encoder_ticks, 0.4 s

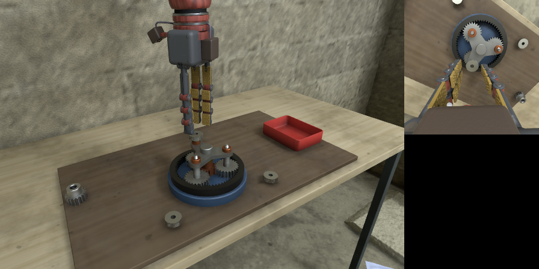R joints 12 21 33 87 0 38 166, 603 -125 142, 1 0 -100, -2 100 0, 42. Torso joints 262. Base. Camera 349 308 367, 43 -78 -46, -88 -47 -3
2190,2292,2421,3037,2049,2483,3941,42,262,0,0,2048

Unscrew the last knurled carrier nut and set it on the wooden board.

2189,2307,2430,3032,2050,2464,3941,42,262,0,0,2048
